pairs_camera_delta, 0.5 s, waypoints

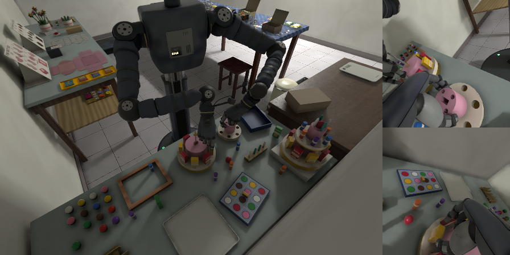R 93 73 792, 13 69 72, -10 73 -68, 24, tips 14 20 124, 15 73 125, 7 45 64, -10 43 57, -22 41 51. L 205 -20 925, 5 68 73, 98 -19 11, 49, tips 15 -15 124, 24 -78 126, 6 -79 125, -10 -42 56, -22 -41 51. Base. Camera 740, -5 -69 -73

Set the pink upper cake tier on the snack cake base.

R: position x=-42 y=-51 z=-83 rotation rx=-0.5 ry=-5.6 rz=-4.3 grip=+1 thumb thumb_x=+0 thumb_y=-1 thumb_z=+0 index index_x=+0 index_y=+1 index_z=+0 middle middle_x=+0 middle_y=-1 middle_z=+9 ring ring_x=+1 ring_y=-2 ring_z=+8 little little_x=+1 little_y=-4 little_z=+6 | L: position x=-9 y=-58 z=-69 rotation rx=-0.2 ry=+0.6 rz=+0.7 grip=-15 thumb thumb_x=+1 thumb_y=-21 thumb_z=-3 index index_x=-1 index_y=+11 index_z=-1 middle middle_x=+0 middle_y=+10 middle_z=-2 ring ring_x=+0 ring_y=+0 ring_z=+0 little little_x=+1 little_y=+1 little_z=+1 | base forward=+0 left=+0 turn_left=+0.0
